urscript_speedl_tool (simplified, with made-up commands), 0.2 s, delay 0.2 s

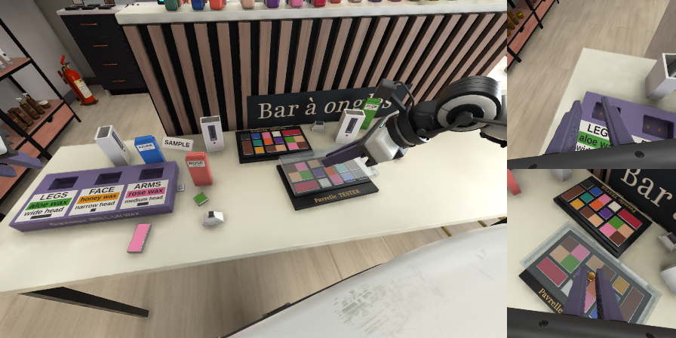R 201 356 352, -41 83 39, 68 0 73, 15. L -514 312 284, -33 79 52, 85 0 53, 35. Base. Camera 429, 0 75 67, 100 0 0

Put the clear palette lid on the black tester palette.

right: speedl(in_tool([-0.026, 0.004, 0.032, 0.00, 0.00, 0.00]), a=5)
right: rq_move(239)
left: speedl(in_tool([0.000, 0.000, 0.000, 0.00, 0.00, 0.00]), a=5)
left: rq_move(185)
set_base([0.000, 0.000, 0.00])
